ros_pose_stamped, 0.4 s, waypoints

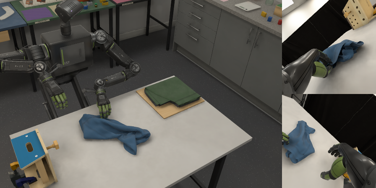R 421 -224 204, 18 4 -98, 97 18 18, 73, tips 15 3 125, 21 91 125, 4 90 125, -13 91 122, -27 90 109. L 452 13 16, 55 -18 -82, -77 27 -58, 0, tips 17 -48 120, 23 -59 125, 4 -56 124, -12 -54 122, -28 -56 109. Base. Camera 1728 -628 1315, -64 46 -62, 56 83 5
right_pose: {position: {x: 0.4212, y: -0.2240, z: 0.2043}, orientation: {x: 0.637, y: 0.766, z: 0.071, w: 0.057}}
right_gripper: {position: 0.0726}
right_thumb: {thumb_x: 0.0151, thumb_y: 0.0030, thumb_z: 0.1245}
right_index: {index_x: 0.0210, index_y: 0.0907, index_z: 0.1253}
right_middle: {middle_x: 0.0038, middle_y: 0.0903, middle_z: 0.1251}
right_ring: {ring_x: -0.0130, ring_y: 0.0908, ring_z: 0.1216}
right_little: {little_x: -0.0272, little_y: 0.0898, little_z: 0.1089}
left_pose: {position: {x: 0.4520, y: 0.0129, z: 0.0163}, orientation: {x: -0.552, y: 0.777, z: -0.243, w: 0.180}}
left_gripper: {position: 0.0000}
left_thumb: {thumb_x: 0.0171, thumb_y: -0.0478, thumb_z: 0.1204}
left_index: {index_x: 0.0226, index_y: -0.0594, index_z: 0.1253}
left_middle: {middle_x: 0.0042, middle_y: -0.0559, middle_z: 0.1240}
left_ring: {ring_x: -0.0124, ring_y: -0.0539, ring_z: 0.1216}
left_little: {little_x: -0.0280, little_y: -0.0562, little_z: 0.1093}
base: {forward: 0.0000, left: 0.0000, turn_left: 0.000}

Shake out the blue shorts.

right_pose: {position: {x: 0.4213, y: -0.2240, z: 0.2043}, orientation: {x: 0.637, y: 0.766, z: 0.071, w: 0.057}}
right_gripper: {position: 0.0723}
right_thumb: {thumb_x: 0.0155, thumb_y: 0.0035, thumb_z: 0.1245}
right_index: {index_x: 0.0209, index_y: 0.0910, index_z: 0.1252}
right_middle: {middle_x: 0.0038, middle_y: 0.0905, middle_z: 0.1251}
right_ring: {ring_x: -0.0129, ring_y: 0.0903, ring_z: 0.1216}
right_little: {little_x: -0.0280, little_y: 0.0933, little_z: 0.1074}
left_pose: {position: {x: 0.4530, y: 0.0167, z: 0.0375}, orientation: {x: -0.553, y: 0.778, z: -0.239, w: 0.179}}
left_thumb: {thumb_x: 0.0191, thumb_y: -0.0668, thumb_z: 0.1114}
left_index: {index_x: 0.0196, index_y: -0.0415, index_z: 0.1184}
left_middle: {middle_x: 0.0042, middle_y: -0.0500, middle_z: 0.1211}
left_ring: {ring_x: -0.0123, ring_y: -0.0527, ring_z: 0.1216}
left_little: {little_x: -0.0280, little_y: -0.0552, little_z: 0.1093}
